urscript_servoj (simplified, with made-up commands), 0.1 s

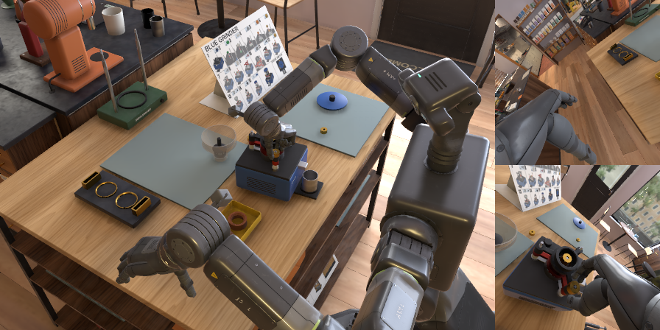R joints 119 16 -121 93 105 -103 162, 454 -153 187, 0 0 -100, -12 -99 0, 32, tips 15 23 124, 24 70 126, 6 70 125, -10 40 66, -21 39 59. L joints 11 109 19 94 106 -78 10, 398 487 408, 0 0 -100, -100 0 0, 96, tips 15 12 123, 21 -106 124, 4 -106 125, -13 -107 122, -28 -104 102. Torso joints 295. Base. Camera 27 858 1142, 34 -65 -68, -90 -44 -2
right: servoj([2.0712, 0.2796, -2.1150, 1.6152, 1.8353, -1.7985, 2.8311])
right: rq_move(171)
right: set_thumb([0.015, 0.023, 0.124])
right: set_index([0.024, 0.070, 0.126])
right: set_middle([0.006, 0.070, 0.125])
right: set_ring([-0.010, 0.040, 0.066])
right: set_little([-0.021, 0.039, 0.059])
left: servoj([0.1901, 1.9075, 0.3247, 1.6324, 1.8574, -1.3654, 0.1659])
left: rq_move(0)
left: set_thumb([0.015, 0.012, 0.123])
left: set_index([0.021, -0.106, 0.124])
left: set_middle([0.004, -0.106, 0.125])
left: set_ring([-0.013, -0.107, 0.122])
left: set_little([-0.028, -0.104, 0.102])
set_torso([0.295])
set_base([0.000, 0.000, 0.0000])

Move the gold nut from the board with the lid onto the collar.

right: servoj([2.1149, 0.2786, -2.1262, 1.6140, 1.8666, -1.8040, 2.8090])
right: set_index([0.023, 0.070, 0.126])
left: servoj([0.1910, 1.9062, 0.3239, 1.6332, 1.8564, -1.3657, 0.1661])
set_base([0.000, 0.000, -0.0002])
